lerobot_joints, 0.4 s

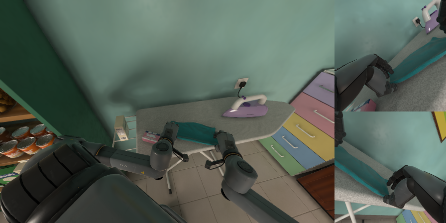R joints 33 49 -72 124 -21 -58 83, 509 2 910, 46 18 -87, 81 31 49, 29, tips 17 24 124, 26 70 125, 6 68 125, -14 68 122. L joints 0 60 -54 139 -34 -86 93, 436 208 907, 44 16 -88, -83 -30 -47, 28, tips 17 -25 123, 26 -71 125, 6 -67 124, -15 -70 121. Torso joints 648. Camera 119 45 1408, 61 40 -69, 55 -84 0
{"right_j1.pos": 32.8, "right_j2.pos": 49.1, "right_j3.pos": -71.6, "right_j4.pos": 123.6, "right_j5.pos": -21.1, "right_j6.pos": -58.2, "right_j7.pos": 82.6, "right_grip.pos": 30, "right_thumb_x.pos": 16.7, "right_thumb_y.pos": 23.9, "right_thumb_z.pos": 123.8, "right_index_x.pos": 25.6, "right_index_y.pos": 69.7, "right_index_z.pos": 125.0, "right_middle_x.pos": 5.6, "right_middle_y.pos": 68.2, "right_middle_z.pos": 124.6, "right_ring_x.pos": -14.4, "right_ring_y.pos": 67.8, "right_ring_z.pos": 121.6, "left_j1.pos": 0.5, "left_j2.pos": 60.1, "left_j3.pos": -54.3, "left_j4.pos": 139.1, "left_j5.pos": -34.5, "left_j6.pos": -85.9, "left_j7.pos": 93.1, "left_grip.pos": 29, "left_thumb_x.pos": 17.2, "left_thumb_y.pos": -24.6, "left_thumb_z.pos": 123.3, "left_index_x.pos": 25.7, "left_index_y.pos": -70.7, "left_index_z.pos": 124.8, "left_middle_x.pos": 5.6, "left_middle_y.pos": -67.4, "left_middle_z.pos": 124.2, "left_ring_x.pos": -14.6, "left_ring_y.pos": -69.7, "left_ring_z.pos": 121.3, "t1.pos": 648.3}

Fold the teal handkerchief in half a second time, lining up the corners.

{"right_j1.pos": 40.6, "right_j2.pos": 54.1, "right_j3.pos": -71.4, "right_j4.pos": 128.1, "right_j5.pos": -1.4, "right_j6.pos": -55.8, "right_j7.pos": 72.5, "right_grip.pos": 35, "right_thumb_x.pos": 16.5, "right_thumb_y.pos": 21.8, "right_thumb_z.pos": 123.7, "right_index_x.pos": 26.0, "right_index_y.pos": 71.6, "right_index_z.pos": 124.9, "right_middle_x.pos": 5.6, "right_middle_y.pos": 71.8, "right_middle_z.pos": 124.4, "right_ring_x.pos": -15.3, "right_ring_y.pos": 71.7, "right_ring_z.pos": 120.8, "left_j1.pos": 1.1, "left_j2.pos": 59.3, "left_j3.pos": -40.0, "left_j4.pos": 143.8, "left_j5.pos": -10.7, "left_j6.pos": -85.1, "left_j7.pos": 79.4, "left_grip.pos": 36, "left_thumb_x.pos": 17.1, "left_thumb_y.pos": -20.5, "left_thumb_z.pos": 123.5, "left_index_x.pos": 26.1, "left_index_y.pos": -72.4, "left_index_z.pos": 124.8, "left_middle_x.pos": 5.6, "left_middle_y.pos": -71.8, "left_middle_z.pos": 124.9, "left_ring_x.pos": -14.9, "left_ring_y.pos": -72.7, "left_ring_z.pos": 120.8, "t1.pos": 648.3}
